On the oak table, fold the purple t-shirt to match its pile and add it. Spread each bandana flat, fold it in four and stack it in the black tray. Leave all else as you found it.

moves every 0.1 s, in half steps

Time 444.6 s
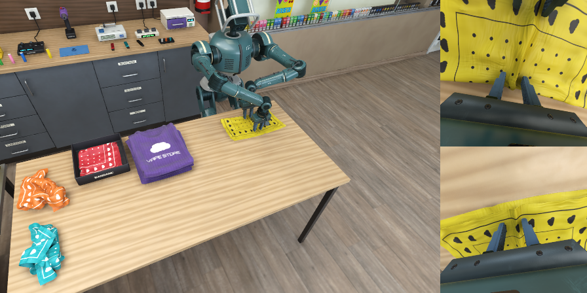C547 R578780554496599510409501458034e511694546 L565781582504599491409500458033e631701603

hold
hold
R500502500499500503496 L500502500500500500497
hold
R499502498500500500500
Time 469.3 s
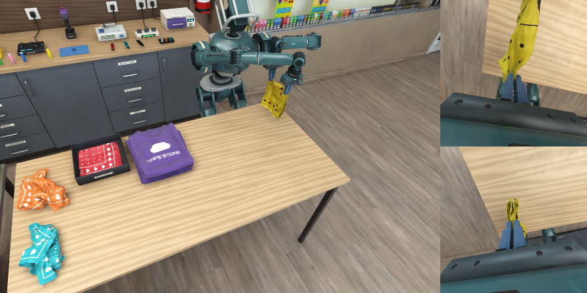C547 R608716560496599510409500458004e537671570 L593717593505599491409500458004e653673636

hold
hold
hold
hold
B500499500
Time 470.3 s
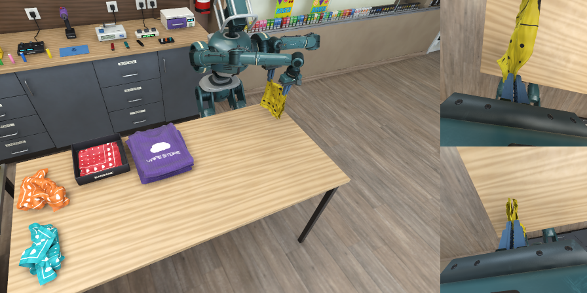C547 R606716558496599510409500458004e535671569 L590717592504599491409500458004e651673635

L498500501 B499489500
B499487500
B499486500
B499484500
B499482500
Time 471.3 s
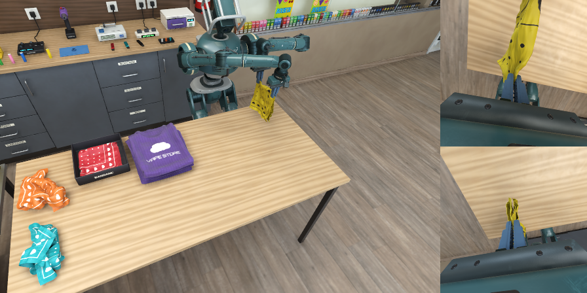C547 R588716551496599510409500458004e517671562 L572717585505599491409500458004e633673628

B498474500
B498472500
B498471500
B498470500
B498469500
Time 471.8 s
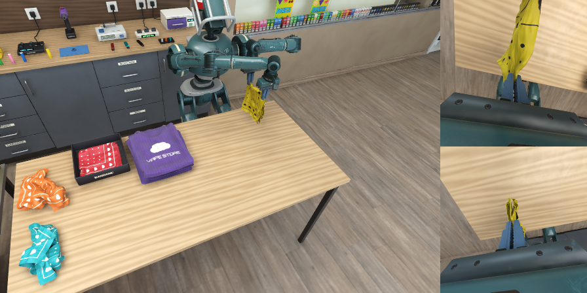C547 R574716546496599510409500458004e503671556 L558717580505599491409500458004e619673622

B498467500
B498466500
B498466500
B498465500
B498464500
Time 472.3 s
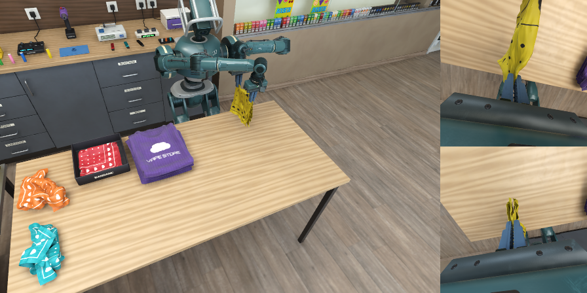C547 R556716539496599510409500458004e485671549 L540717573504599491409500458004e601673615

B498463500
B498462500
B498462500
B498461500
B498461500
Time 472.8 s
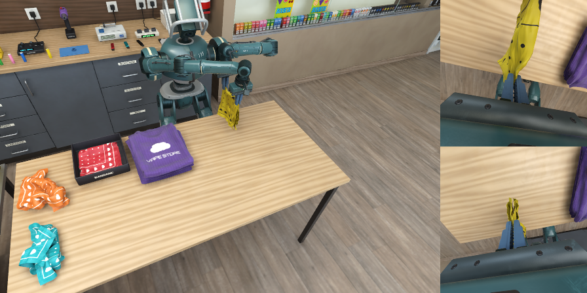C547 R537716531496599510409500458004e466671541 L521717565505599491409500458004e582673607

B497460500
B497460500
B498460500
B498460500
B498459500
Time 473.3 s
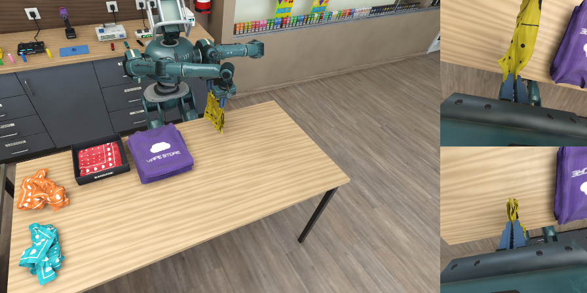C547 R516716523496599510409500458004e446671533 L501717557505599491409500458004e562673599

B497459500
B497459500
B498460500
B498460500
B498460500
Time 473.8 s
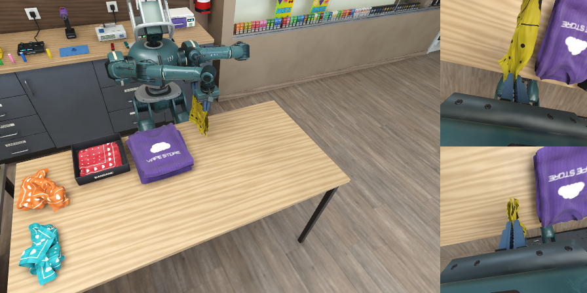C547 R496716514496599510409500458004e425671525 L480717548505599491409500458004e541673591

B497460500
L500500500 B497461500
B498461500
B498461500
B498462500
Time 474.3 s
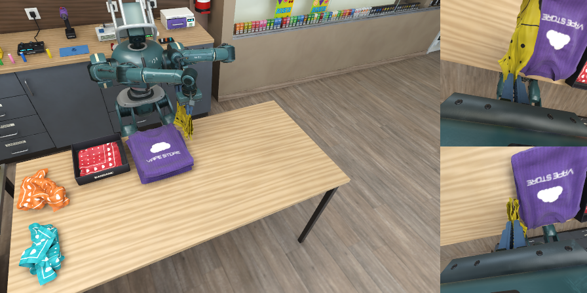C547 R475716506496599510409500458004e405671517 L460717540505599491409500458004e520673583

B498463500
B498464500
B498465500
B498465500
B498466500
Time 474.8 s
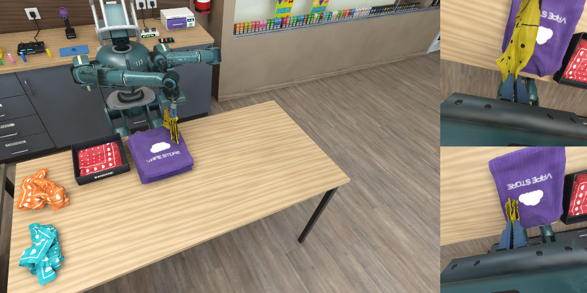C547 R457716499496599510409500458004e386671509 L441717533505599491409500458004e502674575

B498467500
B498469499
B498470500
B498471500
B498472500
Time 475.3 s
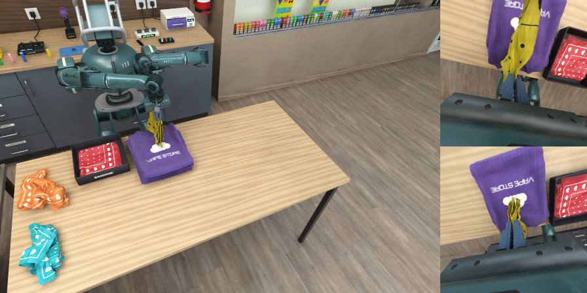C547 R441716493496599510409500458004e370671503 L425717527505599491409500458004e486674569

B498473500
B499474500
B499476500
B499478500
B498479500
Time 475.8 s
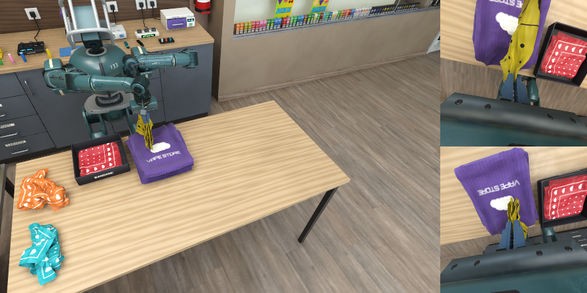C547 R428716487496599510409500458004e357671498 L412717521505599491409500458004e473674564

B499480500
B499482500
B499483500
B499485500
B499487500
